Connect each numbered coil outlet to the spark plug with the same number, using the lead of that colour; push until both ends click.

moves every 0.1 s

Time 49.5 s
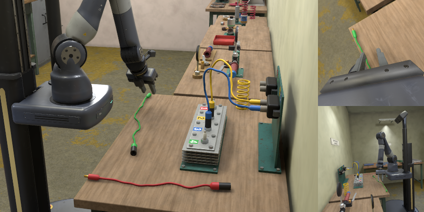C521 R490647664525583550591498459035e466515631

R496507554497493502500
R496507552497493503500
R496506544497494502500
R497505535498495501500
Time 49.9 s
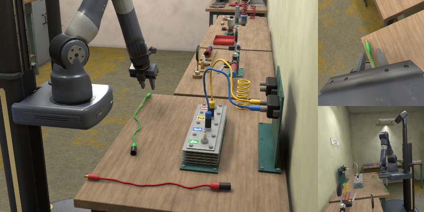C521 R488651687517586548595499468035e463518646

R498502522499497501500
R499501510
R499500503
hold
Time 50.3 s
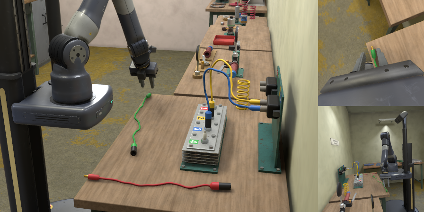C521 R488652693515587547595500470035e462520650

hold
hold
R500499499
R500500499499500501500
R500502499497501501500
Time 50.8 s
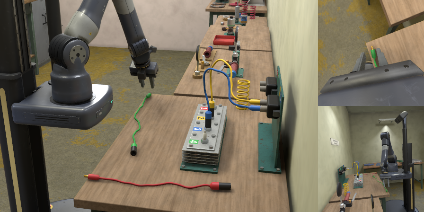C521 R488652693514587546595500470035e462520650

R501507498494502502500
R501512497491503503500
R501515498492504503500
R501519498495503501500
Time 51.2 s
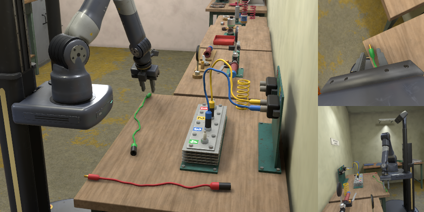C521 R489658693513592536594500466035e463522654

R500519498
R499513499
R499507499
hold
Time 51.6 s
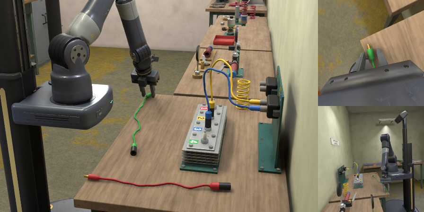C521 R489663693513593535594500465035e467527658

hold
hold
R500500500500500500466
hold
hold
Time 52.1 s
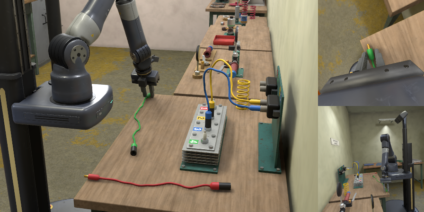C521 R489663693513593535594500465020e467527658

hold
hold
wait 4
R499499499
R499499498
